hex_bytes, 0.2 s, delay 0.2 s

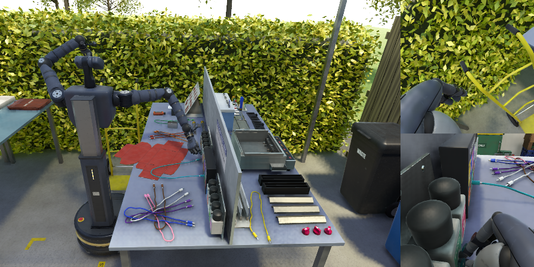R 41 1013 1679, 58 81 -7, -13 0 -99, 0, tips 13 39 124, 18 50 125, 6 44 73, -9 40 64, -21 39 59. L -903 492 2212, 0 100 0, 6 0 -100, 96, tips 15 12 123, 21 -106 124, 4 -106 125, -13 -107 122, -28 -104 102. Base. Camera 1081, 2 45 89, 100 -4 0

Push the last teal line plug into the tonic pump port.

7FC81F7F18917FF732DF380477A80B80089180180080081380080080D804801813800800800800800800000800800800800800800800800800800800800800800800800800800
